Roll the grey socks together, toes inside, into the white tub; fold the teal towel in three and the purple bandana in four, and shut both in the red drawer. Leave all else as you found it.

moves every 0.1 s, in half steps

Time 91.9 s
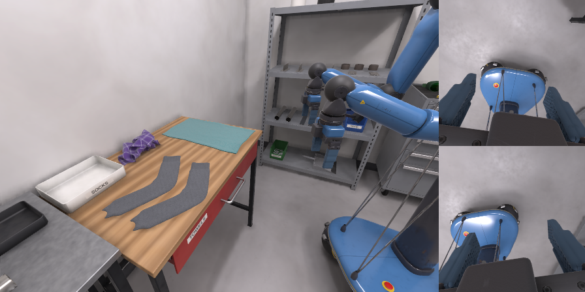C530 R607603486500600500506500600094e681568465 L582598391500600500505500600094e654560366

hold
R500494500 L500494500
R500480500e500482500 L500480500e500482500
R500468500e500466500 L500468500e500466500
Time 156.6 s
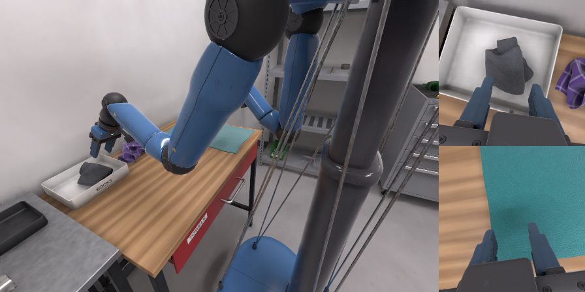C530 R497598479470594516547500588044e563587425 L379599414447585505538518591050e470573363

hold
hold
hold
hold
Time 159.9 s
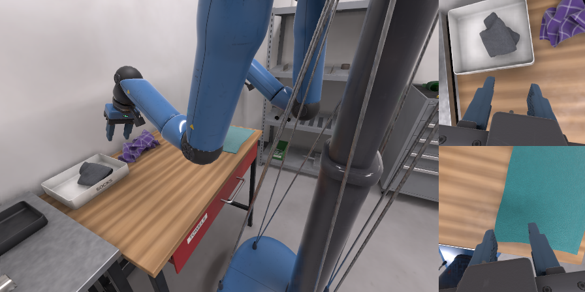C530 R501580469472595513508489599044e572561418 L407581408454588513572528564046e487557352

R515532460511454491500 L611532477482548495500
R515530460509454492500 L611532477482548495497
R516530462509456492500 L611532477482548495500
R518530460511456491500 L611532477482548495500
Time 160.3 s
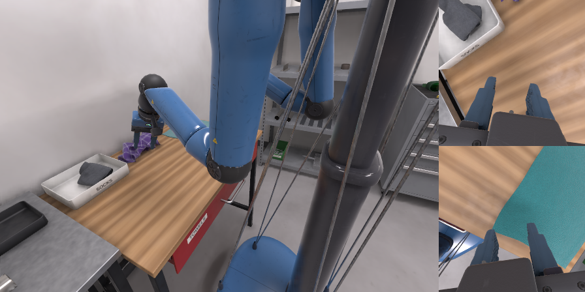C530 R504587460475596511473482595041e581559414 L431588402463591516590532530043e502561339

R517532459511454491500 L610532475482548495500
R517532459509454492500 L610532475483548492500
R517530459509454492500 L612532474483548492497
R515530460511454491500 L612532474482548495500
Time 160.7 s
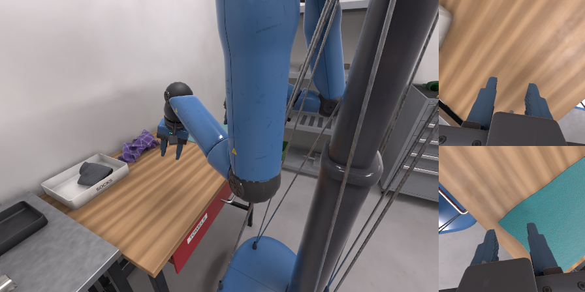C530 R507594451478597510441478577041e590556413 L456595396472595515595529492040e514561326

R516530462510456489500 L610530475482548495500
R516530462508458490500 L605530476484546494500
R514528465507460493500 L597528477484542494500
R510520475507470496500 L572522483488532496500
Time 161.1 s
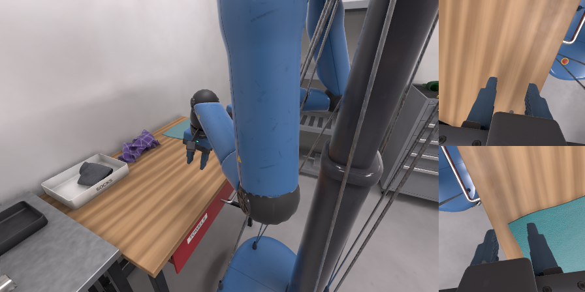C530 R510600443481598511419478554041e598554417 L477601391480597511588523458040e517559312

R506512484505480497500 L547514489493522497500
R504506491501490497500 L524506497
R501502497 L507502500499502498500
L500500500499500498500
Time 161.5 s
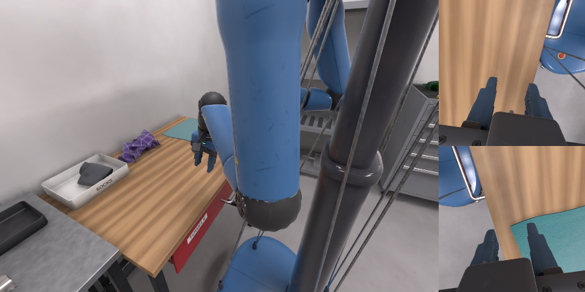C530 R511602441482598510415479548041e599553418 L482602390481598511585522452040e516558308

L500500500
hold
B500496500
B500489500
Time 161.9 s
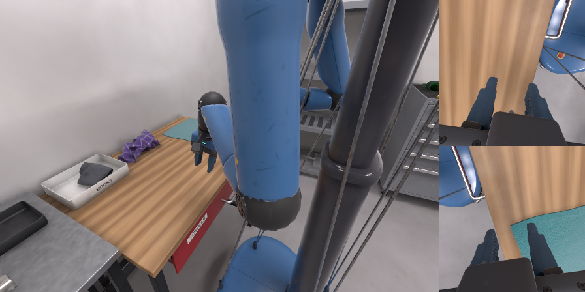C530 R511602442482598511415479548041e599553419 L482602390482598511585521452040e516558309

B500480501
B500472501
B500465501
B500460501
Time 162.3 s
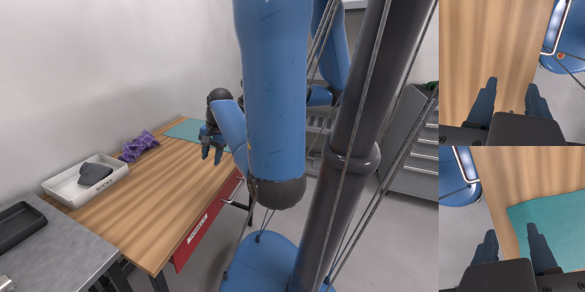C530 R518602454482598510415479548041e605553429 L488602402482598511585521452040e522558319

B500455501
B500451501
B500448502
B500447502
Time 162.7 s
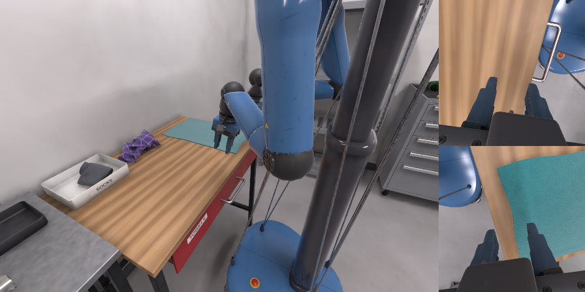C530 R528602473482598510415479548041e615553448 L499602421482598511585521452040e533558337

B500447501
B500448501
B500450502
B500454502
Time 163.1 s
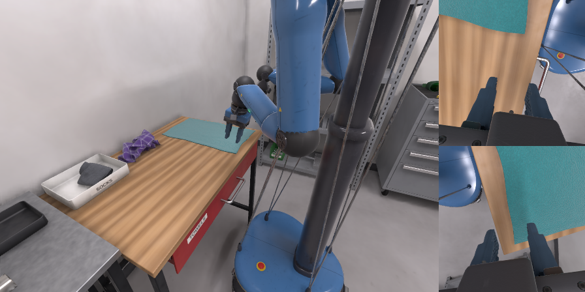C530 R539602493482598510414479547041e626553468 L510602441481598510586521453040e544558357

B500459501
B500465501
B500471501
B500479500
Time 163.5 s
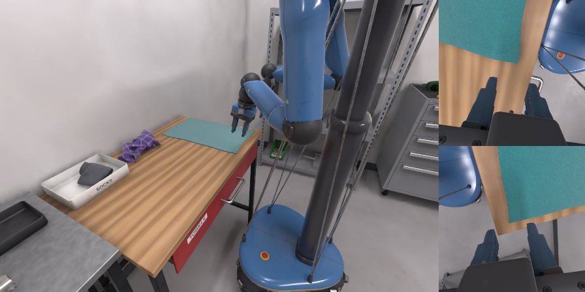C530 R546602505482598510414479547041e634553482 L517602453481598510586521453040e552558371

B500487500
hold
hold
hold
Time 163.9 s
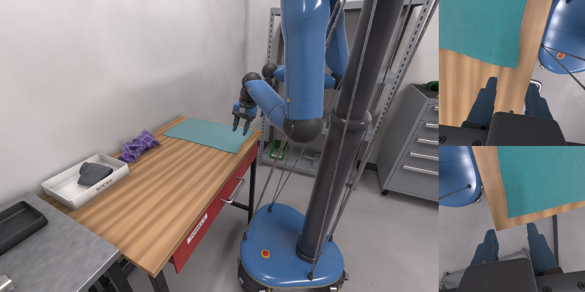C530 R547602507482598510414479547041e635553485 L518602455481598510586521453040e554558374

hold
hold
hold
R499516506498500497497 L499516506498500497500
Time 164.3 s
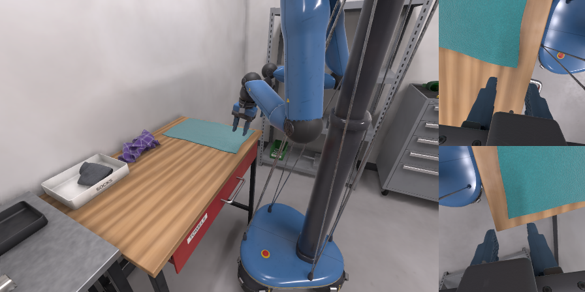C530 R547602507482598510414479547041e635553485 L518602455482598510586521453040e554558374

R493536507496500493500 L494536506496500493497
R485556510493502488500 L489556509493500488500
R482570513492502484500 L485570514492502484500
R482578516492500484500 L484576515492502484500
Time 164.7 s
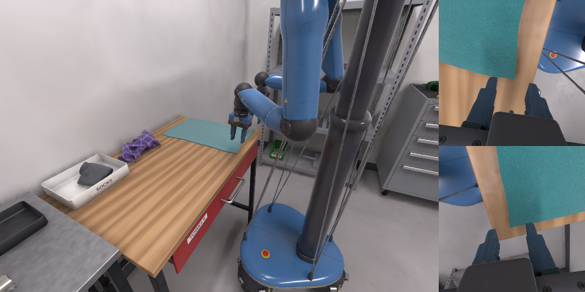C530 R544616509492600504413491549038e627556484 L515616457492600505587510451039e553560380

R485576517493500485500 L486572516492502484500
R489564512493500488500 L491562513493500488500
R493550507495500492497 L495550508496500493500
R497532502 L498532501498500497500
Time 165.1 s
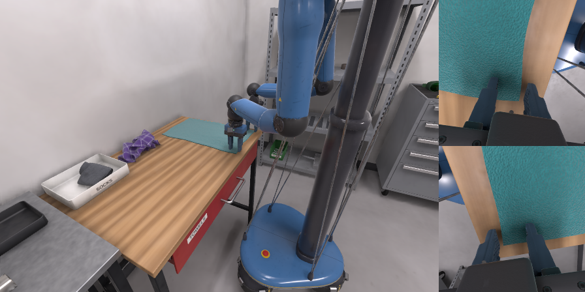C530 R541629512500600500413500549038e617559486 L514629460500600500587500451037e550561389

R500518500 L499518498
L500508500
R502506499
R502506499499500498490 L500506500500500500486
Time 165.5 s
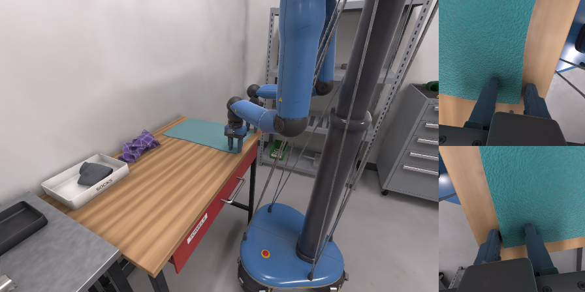C530 R541630512499600500413499549029e616559486 L514630460499600500587501451037e550561389

R502506499499500498490
R503506498499500498497
hold
hold
hold
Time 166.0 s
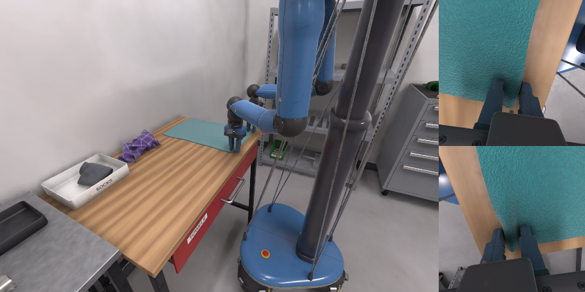C530 R541630512499600501413499549023e616559486 L513630460499600501587501451024e550561389

R502506499498500497490 L501506497498500497490
R497506502498500497490 L496506500498500497490
R493506504499500498493 L493506500499500498493
R490506506499500498493 L490506504497500499493
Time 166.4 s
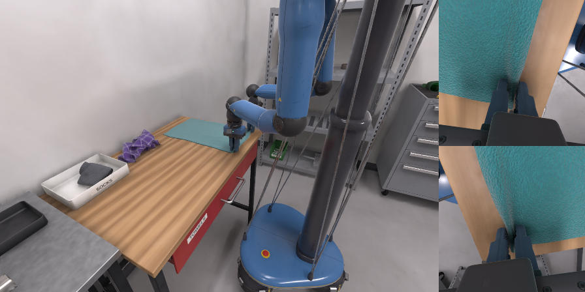C530 R540630512499600500413499549013e615560486 L513630460500600501587501451014e550561390

R488506507499500498494 L487506506497500499493
R488506507 L485506507
R490506506500500500494 L490506504
L494506502500500500500
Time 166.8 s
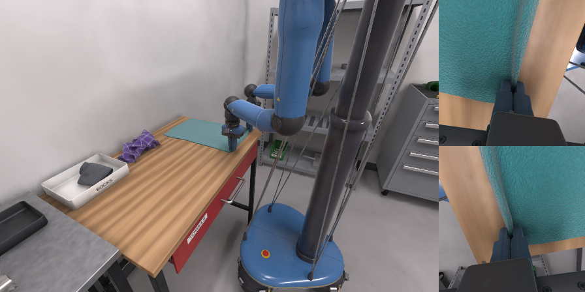C530 R538630514500600500413500549006e613560487 L511630461500600500587500451006e549561392

hold
hold
R498506501500500500490
hold
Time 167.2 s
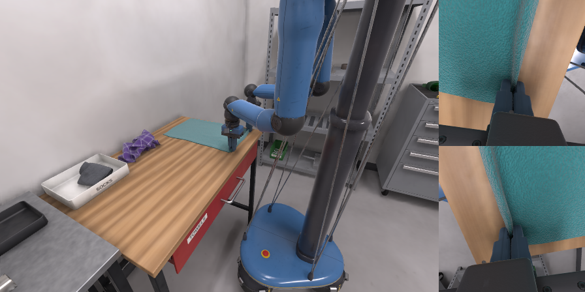C530 R538630514499600500413499549006e612560487 L510630462500600500587500451006e549561392

hold
hold
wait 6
R495494503 L492494503501500502500
R488480507501500502500 L485480507502500503500
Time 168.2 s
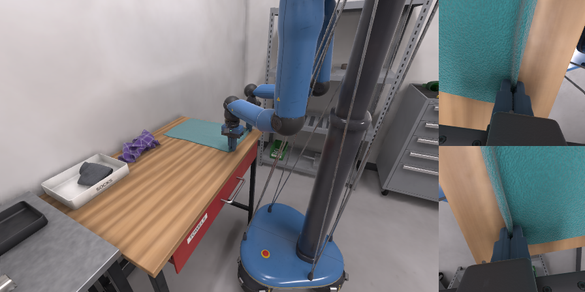C530 R538629514499600500413499549005e612560487 L510629462499600500587501451006e549562392

R474458514503500505500 L474456514502500506500
R463438521505500508500 L463438521504500510500
R450430529507500512500 L447430529506500513500
R435432536509500514500 L433434536507500515500
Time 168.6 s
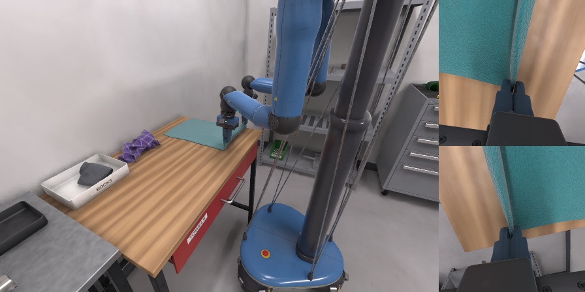C530 R530617518493600503413492549005e608561488 L502617466493600504587508451006e547562396

R419446544509500514500 L419446544507500515500
R411466549506500510500 L411464549506500510500
R406488553504500507500 L404488551503500505500
R406506553 L403508552
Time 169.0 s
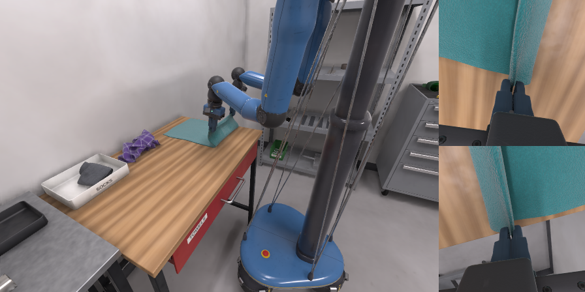C530 R511609529486599508414484548005e593562494 L483609477486599508586516452006e538561408

R412526548 L409526551499500503500
R419540544 L417540545
R432548538500500500500 L431548537500500500500
R444550531499500498500 L444550531501500497500
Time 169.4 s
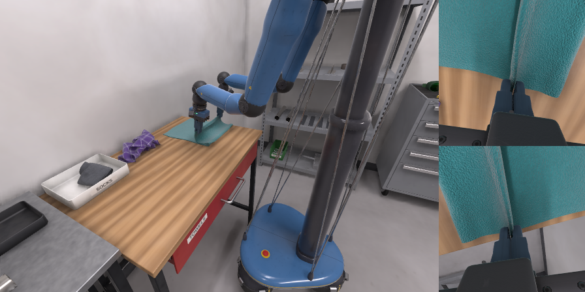C530 R493617539486599508414484548005e574558503 L465617487486599507586516451006e525556422

R457548522498500497500 L458548524498500497500
R470544516497500495500 L470544516497500495500
R483532511497500495500 L480532510497500495500
R490520506498502497511 L489520505498500497510
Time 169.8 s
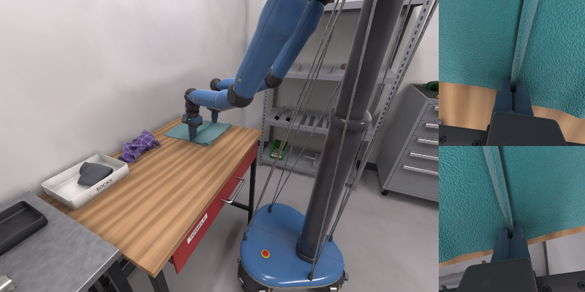C530 R486626543490599505413489549005e563554508 L457626492490599505586511451006e516550431

R493508504 L493510504499500498500
R493502504500500500527 L493504504500500500526
R492500505 L489500505
R485500507501500502529 L485500507500500500510
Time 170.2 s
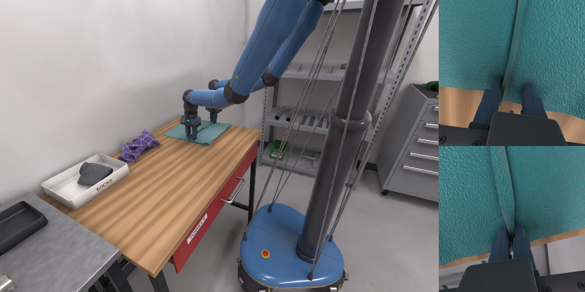C530 R484627544491599505413490549016e560552509 L455627493491599505586511451032e513548433

R475494513502500503500 L477494512502500503500
R467488519503500505500 L469488518504500507500
R463484521505500508500 L465484520504500507500
R467482516505500508500 L465480520505500508500
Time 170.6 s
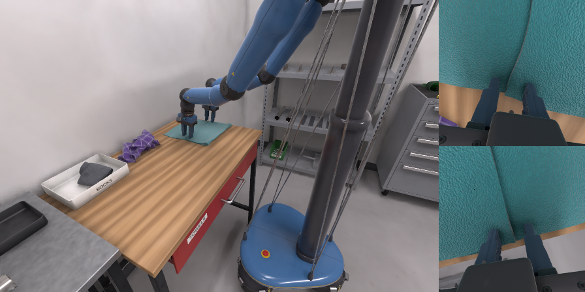C530 R477625548487599507414485549034e556550512 L449625496487599507586515451034e509545436

R490478504503500505500 L490478506
R518470491502500503500 L520472490502500503503
R546460476502500503503 L548460475502500503500
R565448464502500503506 L566448463500500504506
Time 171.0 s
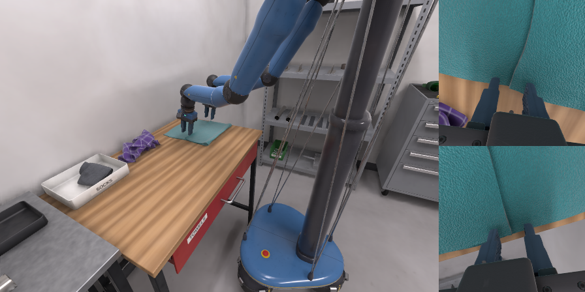C530 R479619547484598509415481549034e562553509 L451619495484598509585519452034e515550431

R581450456 L583450455
R589460451 L592458451500500500505
R593472448499500498500 L594472450499500498500
R589482451498500497500 L589484451498500497500
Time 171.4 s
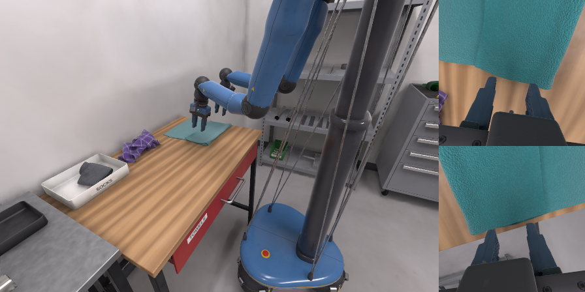C530 R498610536483598510415480549040e581560499 L470610484482598510585520452042e530558417

R571490460 L571490460497500495500
R547494473498500497503 L549494473
R525498487 L525498487
hold
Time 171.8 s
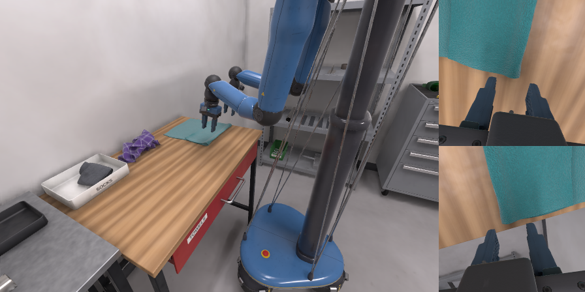C530 R509608530484598509415482549040e591562495 L481608478484598508586518451042e537561409

L500500500
hold
hold
hold
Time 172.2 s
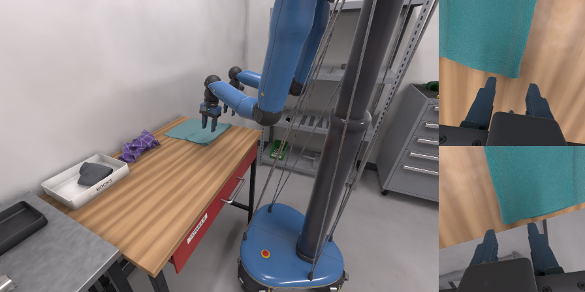C530 R509608530485598509414483549043e591562495 L481608478485598508586517451042e537561409

hold
hold
R498518501 L498518504
R497538502499500498500 L494540509499500498500
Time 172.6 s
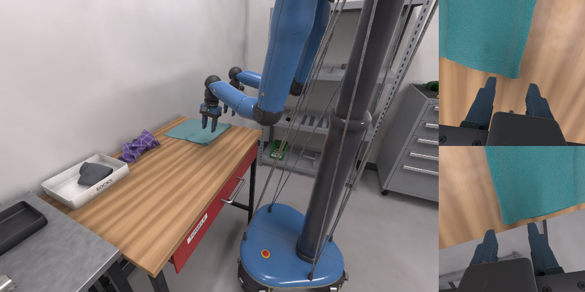C530 R509610530485598509414483549043e591562495 L481609478484598508586518451042e537561409

R492560503498500497500 L491560513498500497500
R490574504498500497500 L490572514500500496500
R492570503498500497500 L490570511500500496500
R495556503 L493556507
